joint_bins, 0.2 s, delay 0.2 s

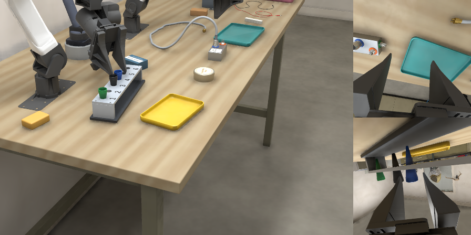R joints 60 -23 148 60 156 93, 249 -247 75, 78 -48 -40, 52 86 -3, 40. L joints 1 23 80 76 90 2, 398 293 108, 3 -1 -100, -2 100 -1, 75. Camera 770 -1334 582, -27 84 -48, 95 31 2

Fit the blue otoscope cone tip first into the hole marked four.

127 125 117 139 128 127 137 128 128 128 128 128 128 255
